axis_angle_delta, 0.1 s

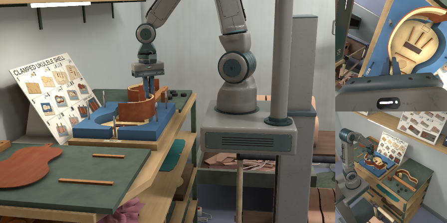R 376 49 1015, 0 0 -100, 85 53 0, 6. Base. Camera 33 1357 1346, 20 -94 -28, -98 -20 -4

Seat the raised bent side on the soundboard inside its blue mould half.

position: 1.4 0.0 -0.1; rotation: 0.17 0.98 0.02 0.1; gripper: 0.0
base: 0.0 0.0 0.0
